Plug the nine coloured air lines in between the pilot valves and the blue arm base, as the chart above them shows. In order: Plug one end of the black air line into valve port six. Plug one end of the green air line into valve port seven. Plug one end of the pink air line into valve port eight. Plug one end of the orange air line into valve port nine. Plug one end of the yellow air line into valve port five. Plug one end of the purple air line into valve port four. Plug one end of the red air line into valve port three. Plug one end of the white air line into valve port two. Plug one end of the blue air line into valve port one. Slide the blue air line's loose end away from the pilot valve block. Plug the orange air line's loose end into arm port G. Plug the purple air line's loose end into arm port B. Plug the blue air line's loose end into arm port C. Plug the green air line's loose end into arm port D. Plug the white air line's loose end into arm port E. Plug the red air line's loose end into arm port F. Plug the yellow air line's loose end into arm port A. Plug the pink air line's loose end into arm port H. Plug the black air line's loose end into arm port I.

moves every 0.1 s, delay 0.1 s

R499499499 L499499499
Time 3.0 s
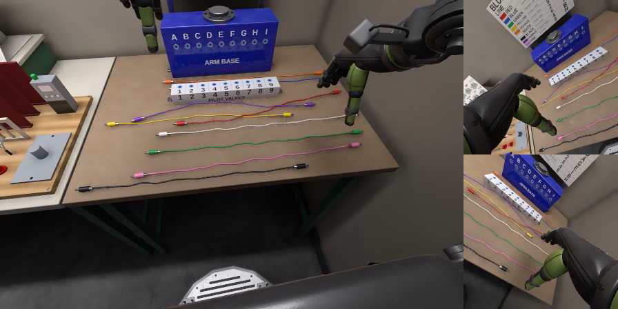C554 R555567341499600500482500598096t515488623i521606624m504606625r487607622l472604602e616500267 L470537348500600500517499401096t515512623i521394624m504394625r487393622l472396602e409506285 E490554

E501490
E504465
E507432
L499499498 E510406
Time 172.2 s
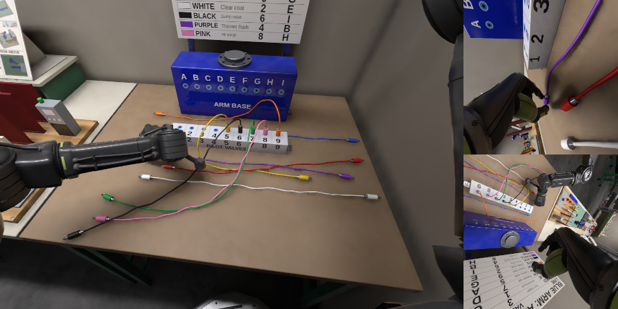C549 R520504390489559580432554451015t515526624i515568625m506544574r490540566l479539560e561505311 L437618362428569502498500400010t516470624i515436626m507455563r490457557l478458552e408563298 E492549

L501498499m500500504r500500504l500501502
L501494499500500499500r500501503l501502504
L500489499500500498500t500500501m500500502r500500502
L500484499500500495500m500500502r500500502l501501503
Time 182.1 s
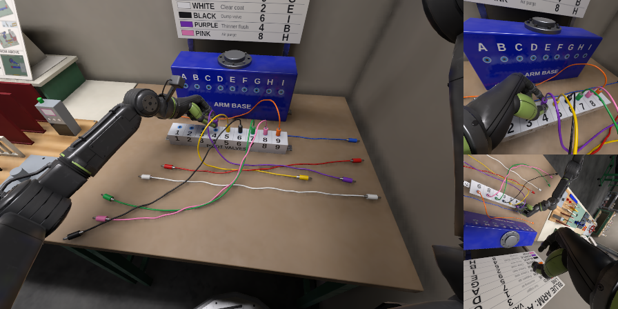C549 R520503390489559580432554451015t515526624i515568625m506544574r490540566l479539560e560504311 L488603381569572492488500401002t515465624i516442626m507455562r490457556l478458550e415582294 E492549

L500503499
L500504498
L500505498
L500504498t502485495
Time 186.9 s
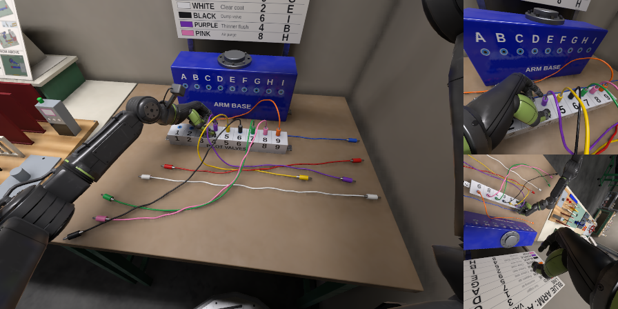C549 R520503390489559580432554451015t515526624i515568625m506544574r490540566l479539560e560504311 L487608381569572492488500401020t515479624i515432625m506456571r490460562l479461558e415585293 E492549

L483473500501500501500t500495501r500500502e489484503
L481469496501500505500t501494500m500500502r500500502
L483468490501500509500r500500502
L485469483502501514500
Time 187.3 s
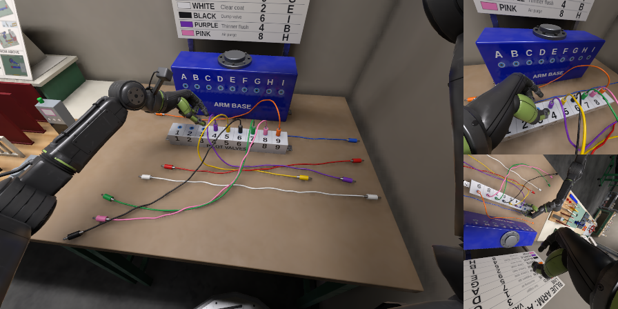C549 R520503390489559580432554451015t515526624i515568625m506544574r490540566l479539560e561504311 L480597380566575493489501401016t514475625i515432625m506457574r490460565l479461560e410579293 E492549

L486472479502501517500
L487479478502501518500
L487486478502501519500
L487493478502501519500
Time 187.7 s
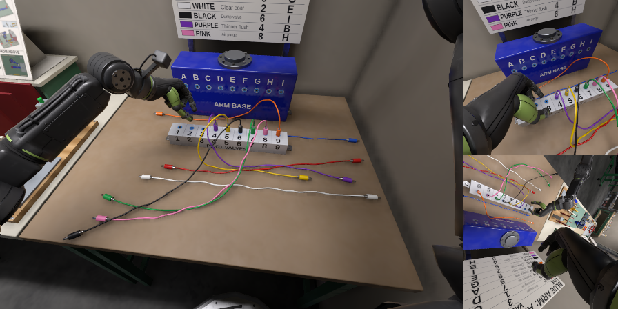C549 R520503390489559580432554451015t515526624i515568625m506544574r490540566l479539560e561505311 L473588372545589495487501401015t515474624i515432625m506457574r490460566l479461560e403570293 E492549

L487496477503501519500
L488498477503501519500
L488500477502501519500
L488507478502500519500
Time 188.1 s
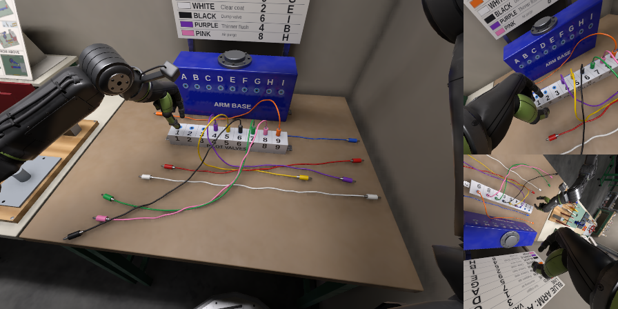C549 R520504390489559580432554451015t515526624i515568625m506544574r490540566l479539560e561505311 L467587363518598499486502401015t515474624i515432625m506457574r490460566l479461560e399564291 E492549

L488516478502500519500
L488529478502501519500e494501495
L488539479502501518500
L491541483501501514500
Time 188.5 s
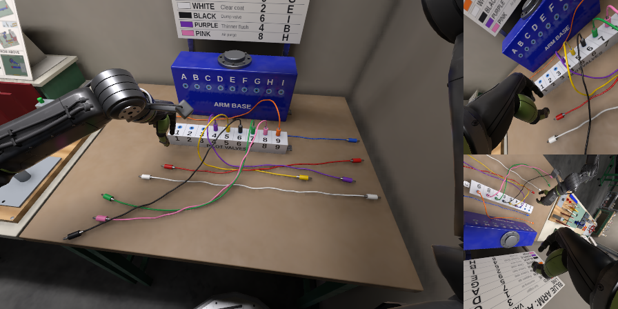C549 R520504390489559580431553451015t515526624i515568625m506544574r490540566l479539560e560504311 L460596354490600502485501401015t515474624i515432625m506457574r490460566l479461560e396562289 E492549

L495536488501501509500
L497526493501500505500
L499515497500500502500
L501505499
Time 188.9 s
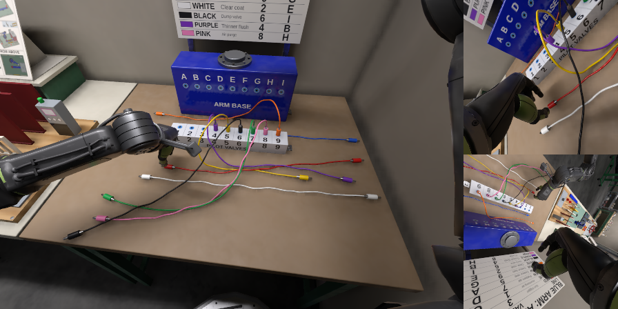C549 R520503390489559580432554451015t515526624i515568625m506544574r490540566l479539560e560504311 L457610350479598504485501401015t515474624i515432625m506457574r490460566l479461560e395568287 E492549

L501501499
hold
hold
L501501499501500504500
L501503499501500508500
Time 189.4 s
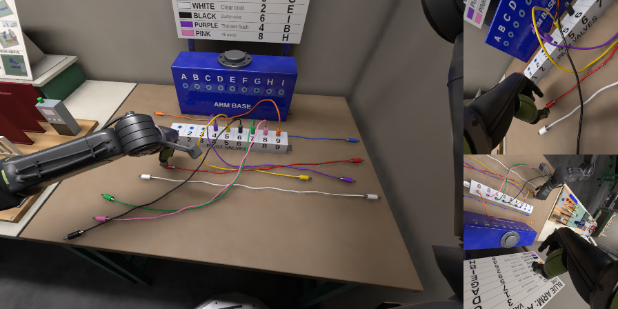C549 R520503390489559580432554451015t515526624i515568625m506544574r490540566l479539560e560504311 L457611350479598504484500401015t515474624i515432625m506457574r490460566l479461560e396569287 E492549

L502505499502501513500
L503507499503501516500
L504508499503500518500e520498516
L503508499503500518500
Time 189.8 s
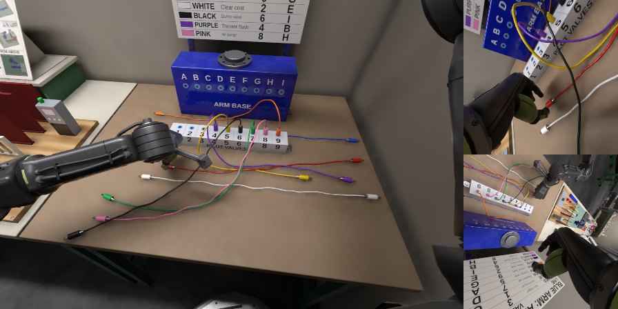C549 R520503390489559580432554451015t515526624i515568625m506544574r490540566l479539560e560504311 L457614350462592506483500401015t515474624i515432625m506457574r490460566l479461560e401569291 E492549

L502508499503501518500
L502510498503501518500
L502511498503500516500
L502511499503500513500
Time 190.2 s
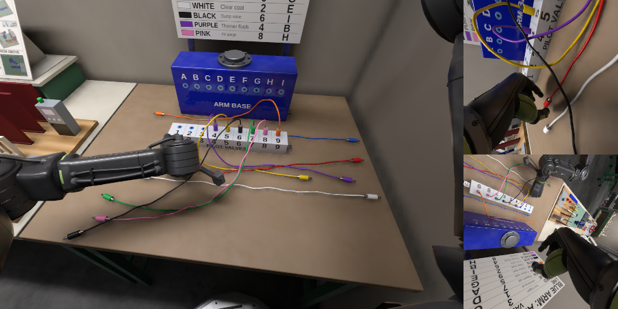C549 R520503390489559580432554451015t515526624i515568625m506544574r490540566l479539560e560504311 L457617350439579510483500401015t515474624i515432625m506457574r490460566l479461560e409569297 E492549

L501508499502500508500
L500506499
hold
Lt502499500
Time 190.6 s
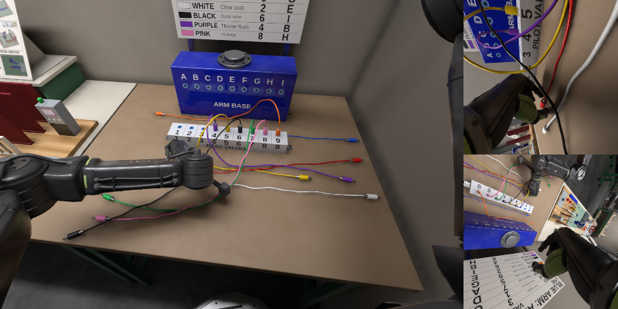C549 R520503390489559580431554451015t515526624i515568625m506544574r490540566l479539560e560504311 L457620350429570513483501401015t513474624i515433625m506457574r490460566l479461560e414571299 E492549

Lt502497500i501503500
Lt502493499i501507499m500500497r500500498l500500498
Lt503491498i502508498r500500497l501500497
L499502498t502494499i501507499m500500497
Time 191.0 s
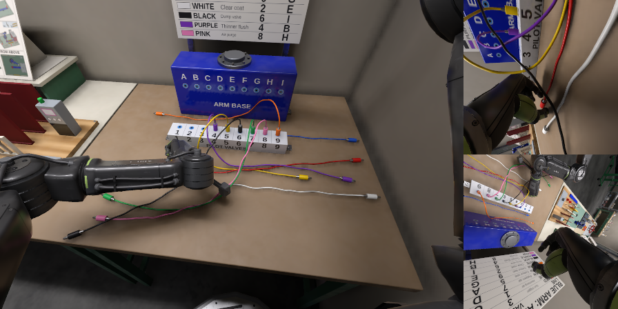C549 R520503390489559580431553451015t515526624i515568625m506544574r490540566l479539560e560504312 L457620350429570513483501401012t513472624i515433625m507457574r490460566l479461559e415571300 E492549

L499501497t502499500i501504499m500500497r500500497l501500497
L499500497t501502501i500501500m500500497r500500497
Lt501503501i500499500r500499498
Lt501504501
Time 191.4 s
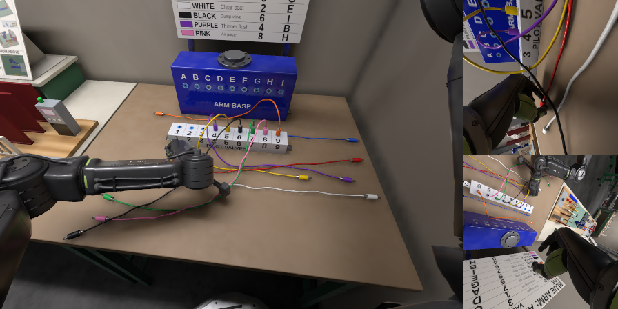C549 R520503390489559580432553451015t515526624i515568625m506544574r490540566l479539560e560504311 L457620350430570513483501401006t514467623i515437624m507457569r490460562l479460556e415571299 E492549

Lt501499500i500503500m500500501r500499501l500500501
Lt502490497i502511497
Lt503480493i504520493m500499499r499499499l500499499
Lt503476491i504524490m500500497r499500497l500500498
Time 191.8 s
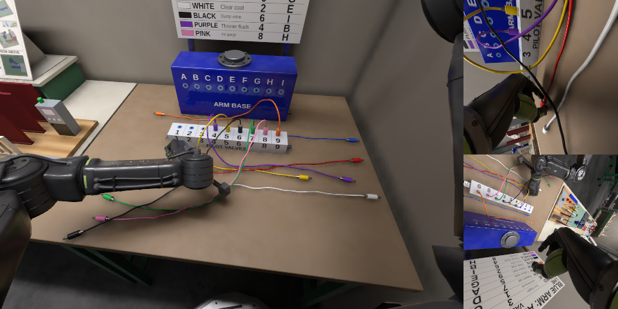C549 R520503390489559580431554451015t515526624i515568625m506544574r490540566l479539560e560504311 L457620350430570513483501401004t515467623i516439624m507457569r491459562l479460556e415571299 E492549

Lt503479492l500500498
Lm500500497r500499497l500499498
Li495518492m500500497r500499497l500499498
Lt508480492i493513494m500499498l500499498
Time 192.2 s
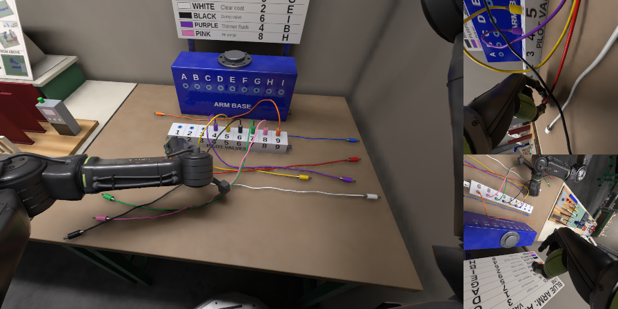C549 R520503390489559580432554451015t515526624i515568625m506544574r490540566l479539560e560504312 L457618351429570513484502401000t510463622i526447622m507457566r490459559l478460554e414570300 E492549

Lt509481492i493512494m500499498r500499498l500499498
Li495513494
Li500516492
Lt513482493
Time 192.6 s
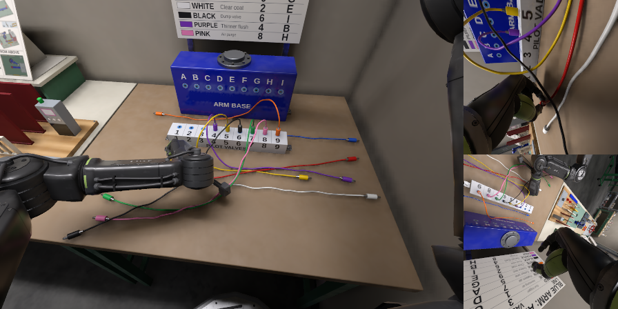C549 R520503390489559580431553451015t515526624i515568625m506544574r490540566l479539560e560504312 L457620350430570513483501401000t504461621i516445623m507455563r490457556l478458551e414571299 E492549

Lt511487496i502513494
L500503498t510493498i498507496m500500501r500500501l500501501
Lt508506503i496496501m500501506r500501502l500500503
Lt505519506i497481506m499499508r500502505l501502507
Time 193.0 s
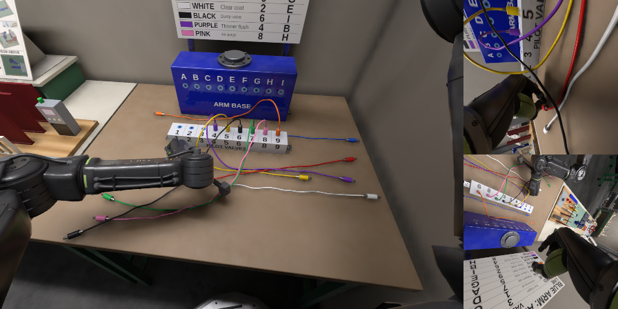C549 R520503390489559580431554451015t515526624i515568625m506544574r490540566l479539560e560504312 L457620350430570512483500401000t509452618i519455619m507455563r490457556l478458551e415571299 E492549

Lt505521506i496478507m499501509r500502508l501502507
Lt506518505m500500506r500501507
Li497486502
Lt501502500i498491501m500500501r500500502l500500501
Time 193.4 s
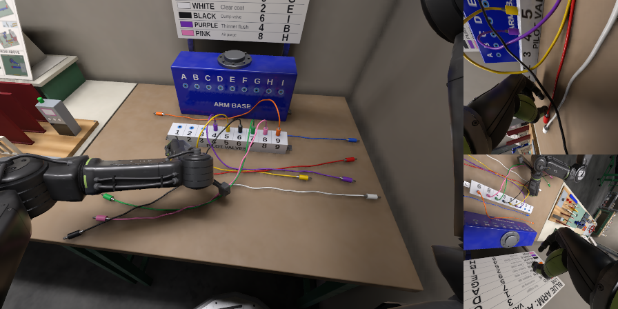C549 R520503390489559580432554451015t515526624i515568625m506544574r490540566l479539560e560504312 L457620350430570512483501401010t514471624i516437625m506456573r490460564l479461559e415571300 E492549

Li499493501
hold
Lt502496500i500500501
Lt502495500i501507500
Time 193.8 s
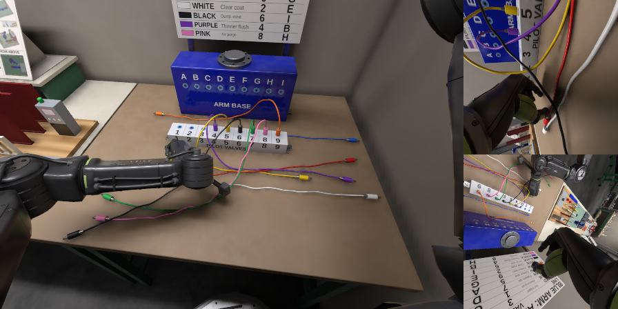C549 R520503390489559580432554451015t515526624i515568625m506544574r490540566l479539560e560504311 L457620350430570512483500401016t514474624i514430626m506456574r490460566l478461560e415571299 E492549

Lt501495500i501508499
Lt501496500i501510499
Lt501496500i501509499
Lt501496500
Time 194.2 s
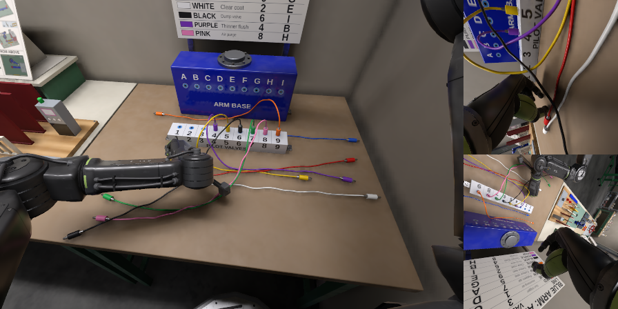C549 R520503390489559580431554451015t515526624i515568625m506544574r490540566l479539560e560504311 L457620350430570513483501401009t514469624i515435626m506456574r490460566l478461560e415571299 E492549

Lt501496500i501508499
Lt501496500i501507499
Lt500496500i501507500
Lt500496500i501507500
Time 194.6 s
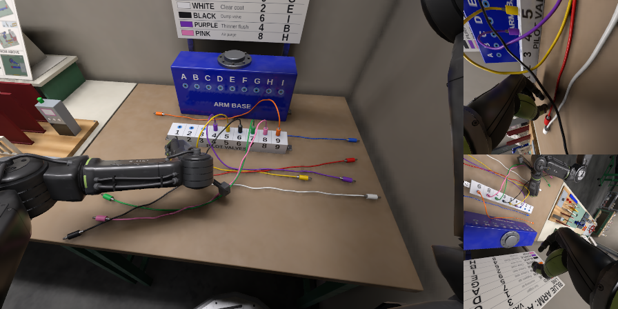C549 R520503390489559580431553451015t515526624i515568625m506544574r490540566l479539560e560504311 L457620350430570513483501401001t515465624i516441626m506456574r490460566l478461560e415571299 E492549

Lt500496500i501507499
Lt500496500i501507499
Lt500496500
Lt501493497i502512496
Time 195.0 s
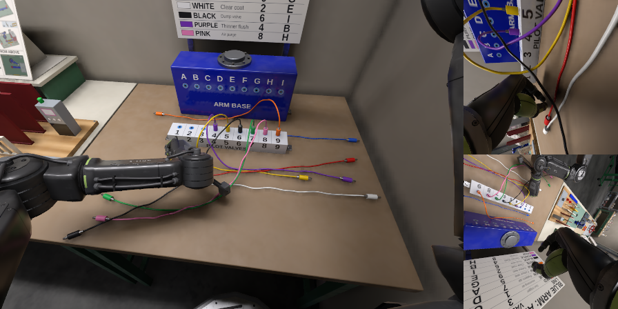C549 R520503390489559580431553451015t515526624i515568625m506544574r490540566l479539560e560504311 L457620350430570513483501401000t515460624i516445627m506456574r490460566l478461560e415571299 E492549

Lt502482492i504521491m500500497r500500497l501500498
Lt503477490i505525489
Lt503478491i504521490m500500497r500500497l501500497
Lt504472487i506528485m500500497r500500498
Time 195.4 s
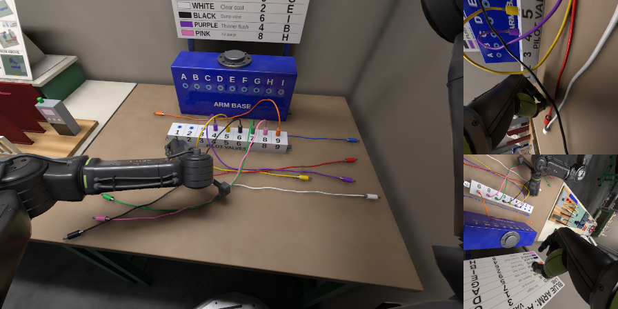C549 R520503390489559580431553451015t515526624i515568625m506544574r490540566l479539560e560504311 L457620350430570513483501401000t514459624i517450625m506456572r490460564l479461558e414571299 E492549

Lt503478490i504522489m500500498
Lt502495497i501505497m500500501r500500501l500500501
Lt502512500i499487500m500500504r500500502l500500502
Lt502516501i498481501m500500505
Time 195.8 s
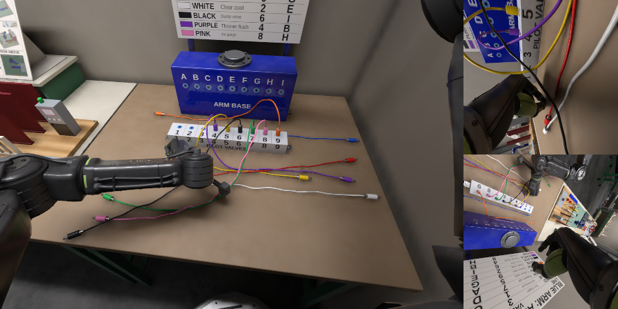C549 R520503390489559580431554451015t515526624i515568625m506544574r490540566l479539560e560504311 L457620350430570513483501401000t514458623i517448625m506456570r490460563l479461557e414571299 E492549

Li498484500m500500502r500500502l500500502
Lt500508501i499486501m500500501r500500502
Lt500505501i499492500
hold
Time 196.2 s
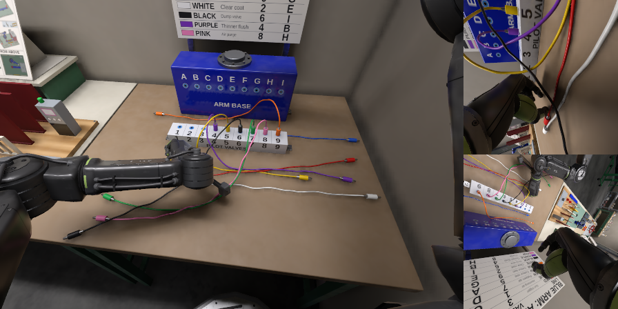C549 R520503390489559580431553451015t515526624i515568625m506544574r490540566l479539560e560504311 L457620350430570512483501401013t514472624i515432625m506456574r490460565l479461559e415571299 E492549

L500497498t502503500i500497500
L500493498t502502500i500499500
L499485499t501498500i500501500
L500476499t500491498i501508498m500500499r500500499l500500499e498485503
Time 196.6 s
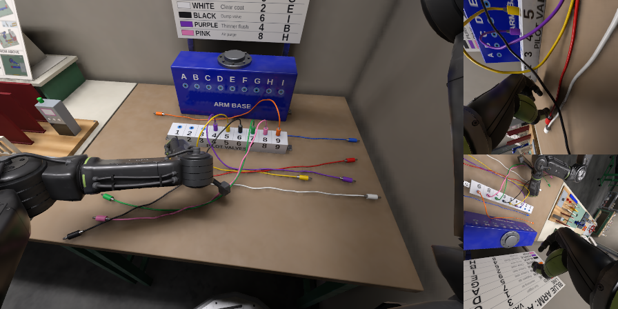C549 R520503390489559580432554451015t515526624i515568625m506544574r490540566l479539560e560504311 L457618350430570512483500401018t515475624i515428625m506456574r490460566l479461559e414570299 E492549

L500467499t500499500i500505500m500500501r500500501l500500501
L500460499t500492498i501508499m500500499r500500499l500500499
L500458499t500504501i500498501m500501500r499500500l501500500
L500458499i500499501m500500501
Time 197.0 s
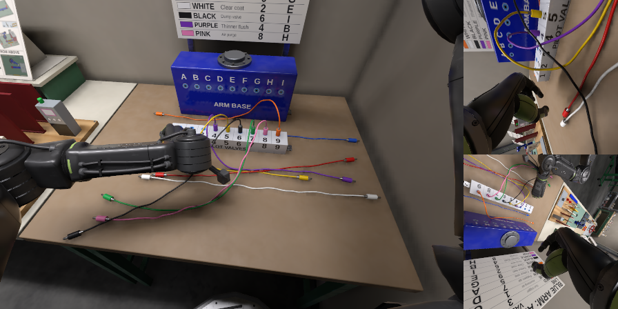C549 R520504390489559580432554451015t515526624i515568625m506544574r490540566l479539560e560505311 L457604350430570513483501401008t515469623i516435625m506456574r490460565l479461559e413564300 E492549

L500466499m500500501r500500501l500500501
L500477499e501486502
L500488499
hold
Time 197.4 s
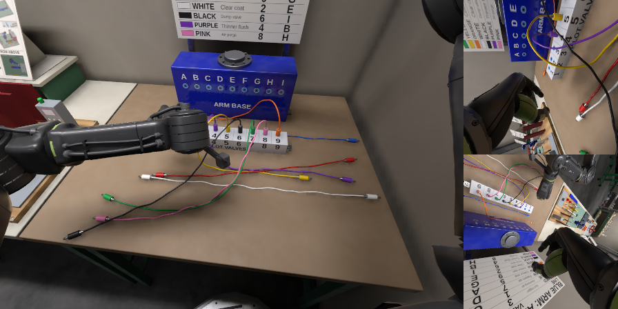C549 R520504390489559580432554451015t515526624i515568625m506544574r490540566l479539560e560505311 L457592350430570513483500401014t515473625i515432626m506457574r490460566l478461560e413557301 E492549

hold
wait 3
L499500499
hold
hold
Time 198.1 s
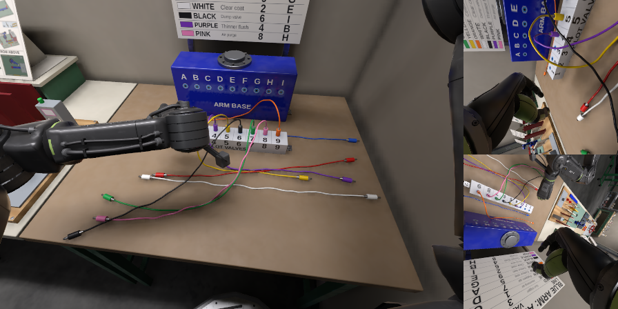C549 R520504390489559580432554451015t515526624i515568625m506544574r490540566l479539560e561505311 L457592350430570512483500401014t515474625i515432626m506457574r490460566l478461560e413556301 E492549

hold
L498503496500499498500
L496507493499498495500
L494512491499498490500
L492515490499497487500
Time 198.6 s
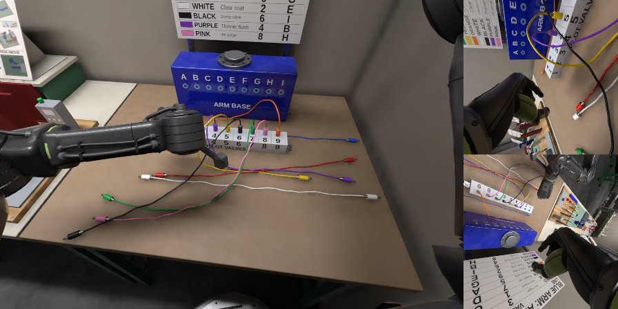C549 R520504390489559580431553451015t515526624i515568625m506544574r490540566l479539560e560505311 L456595348433574511485500401014t515474625i515432626m506457574r490460566l478461560e411557300 E492549

L492516489498496484500
L492515490498496483500
L493511492498496483500
L494508494499496483500
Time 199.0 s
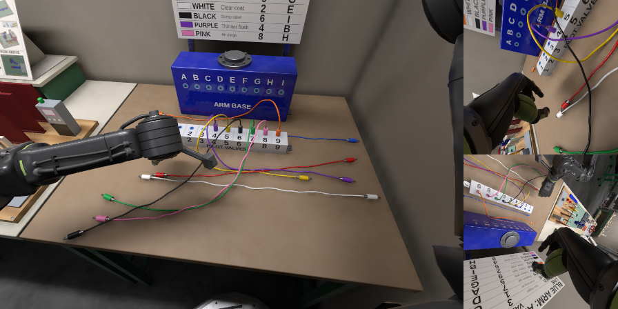C549 R520504390489559580432554451015t515526624i515568625m506544574r490540566l479539560e561505311 L454602344452587505490501400014t515474625i515432626m506457574r490460566l478461560e403564294 E492549

L495506496499496483500
L496507497498496484500
L497511497498497488500
L498515498499498492500e491505490
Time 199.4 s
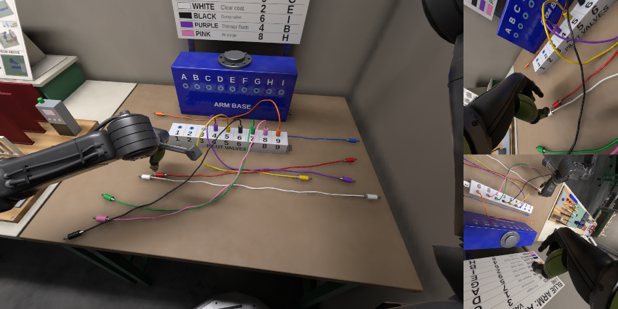C549 R520504390489559580432554451015t515526624i515568625m506544574r490540566l479539560e561505312 L453606342474597501496500400014t515474625i515432626m506457574r490460566l478461560e395568287 E492549

L500513498500499496500e495505494
L500510499e499505497
hold
hold
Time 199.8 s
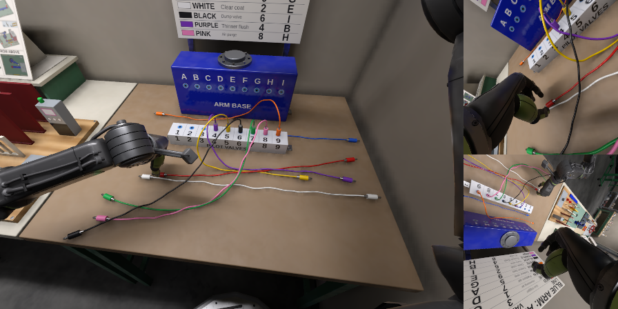C549 R520503390489559580432554451015t515526624i515568625m506544574r490540566l479539560e560505311 L453611342479598500497499400014t515474625i515432626m506457574r490460566l478461560e393571284 E492549

hold
L500499499
hold
L501501499500500504500
L502503499501500508500
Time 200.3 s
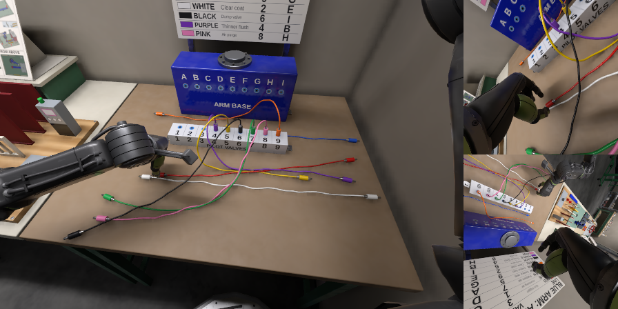C549 R520504390489559580432554451015t515526624i515568625m506544574r490540566l479539560e561505312 L452612342478598500498500400014t515474625i515432626m506457574r490460566l478461560e393571284 E492549

L503505500501501513500
L503506500501501516500
L503506500501501518500
L503507499501501518500
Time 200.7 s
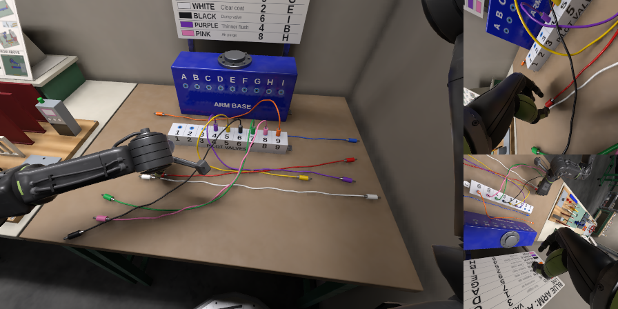C549 R520504390489559580432554451015t515526624i515568625m506544574r490540566l479539560e561505311 L452614342459591501497500400014t515474625i515432626m506457574r490460566l478461560e398571288 E492549

L503508499501500518500
L502509499501500518500
L502510499501500517500
L502511499501500514500e519500511
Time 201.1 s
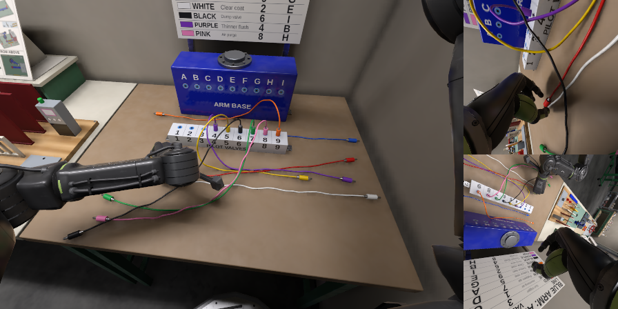C549 R520504390489559580432554451015t515526624i515568625m506544574r490540566l479539560e560505311 L452618342437577503496500400014t515474625i515432626m506457574r490460566l478461560e407572295 E492549

L501509499500500508500e512501506
L500506499500500503500
hold
hold
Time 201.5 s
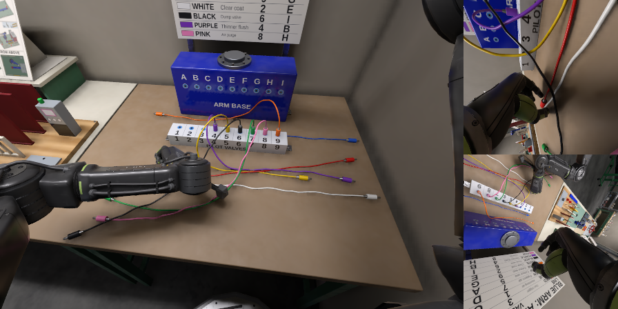C549 R520504390489559580432554451015t515526624i515568625m506544574r490540566l479539560e560505312 L453620343429570503496501400014t514474624i515433626m506457574r490460566l478461560e413573298 E492549

Li500500499
hold
hold
L499502499t503500500
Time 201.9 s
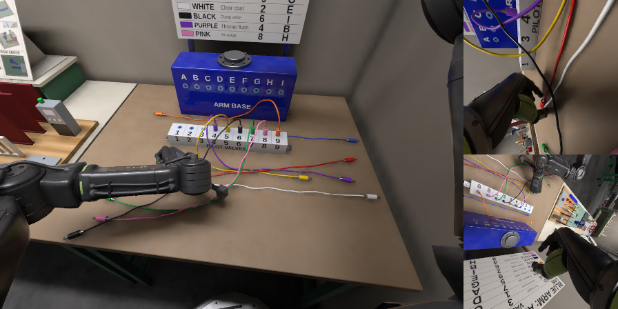C549 R520504390489559580431553451015t515526624i515568625m506544574r490540566l479539560e560505312 L453621343429570503496501400014t513474624i515432625m506456574r490460566l478461560e413573298 E492549

L499501499i500501500
hold
Lt504500500
L500501498i501501501
hold
Lt504500500
Lt504500500
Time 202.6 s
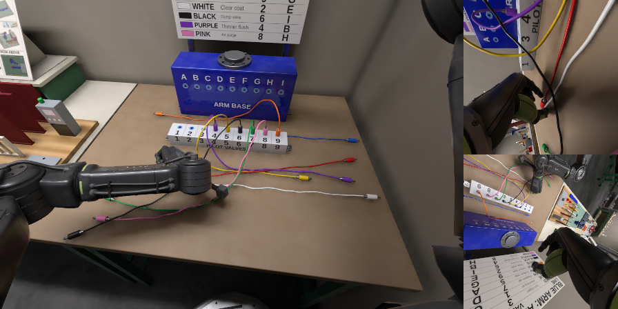C549 R520504390489559580432554451015t515526624i515568625m506544574r490540566l479539560e560505312 L453620343429570503496500400014t514474624i515433626m506457574r490460566l478461560e413573298 E492549

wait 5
Li500500499
hold
Lt504499501
hold
hold
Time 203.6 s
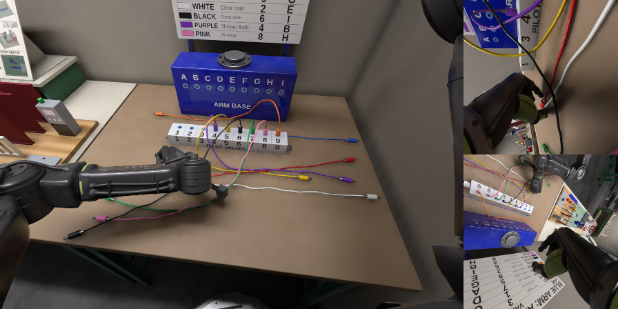C549 R520504390489559580431554451015t515526624i515568625m506544574r490540566l479539560e560505312 L453620343429570503496500400014t514474624i515433625m506457574r490460566l478461560e413573298 E492549

L499501499500500500500t505500500
hold
hold
Lt505500500
